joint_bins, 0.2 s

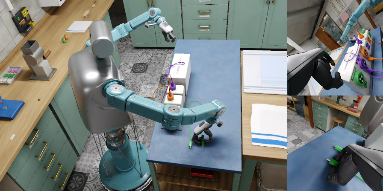R joints 85 53 -101 64 95 -103 -133, 416 -489 881, -3 -42 -91, -89 43 -17, 15, tips 17 26 107, 17 69 108, 6 43 74. L joints 78 42 -48 86 107 -72 -37, 544 142 1131, 9 -33 -94, -24 91 -34, 14, tips 17 -27 107, 17 -68 107, 6 -44 74. Torso joints 316. Base. Camera -39 -1258 2158, 17 70 -69, 92 -36 -15

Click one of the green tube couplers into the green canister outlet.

123 111 127 95 132 114 100 37 128 128 128 128 126 128 128 128 128 128 128 128 128 128 128 128 38 128 128 128 128 128 128 128 128 128 128 128 128 128
